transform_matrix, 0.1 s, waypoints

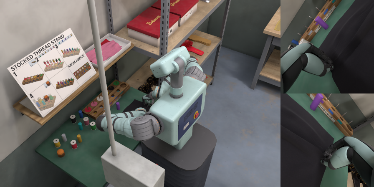R 379 -223 12, 0 2 -100, 100 0 0, 0, tips 13 34 103, 18 46 105, 4 47 104. L 354 -15 14, 0 2 -100, -100 -1 0, 0, tips 13 -36 102, 17 -47 105, 3 -46 103. Base. Camera -491 890 1544, 45 -54 -71, -78 -62 -2
right matrix: -0.002 1.000 0.004 0.379 1.000 0.002 0.017 -0.223 0.017 0.004 -1.000 0.012; gripper: 0.000; thumb: 0.013 0.034 0.103; index: 0.018 0.046 0.105; middle: 0.004 0.047 0.104
left matrix: 0.005 -1.000 0.002 0.354 -1.000 -0.005 0.022 -0.015 -0.022 -0.002 -1.000 0.014; gripper: 0.000; thumb: 0.013 -0.036 0.102; index: 0.017 -0.047 0.105; middle: 0.003 -0.046 0.103
base: 0.000 0.000 0.000

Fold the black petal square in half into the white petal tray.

right matrix: -0.012 1.000 0.005 0.378 1.000 0.012 0.011 -0.222 0.010 0.005 -1.000 0.022; thumb: 0.015 0.052 0.095; index: 0.017 0.032 0.099; middle: 0.004 0.042 0.102
left matrix: 0.008 -1.000 -0.001 0.354 -0.999 -0.008 0.046 -0.015 -0.046 0.000 -0.999 0.022; thumb: 0.015 -0.051 0.096; index: 0.017 -0.034 0.100; middle: 0.003 -0.042 0.103
base: 0.001 0.000 0.000
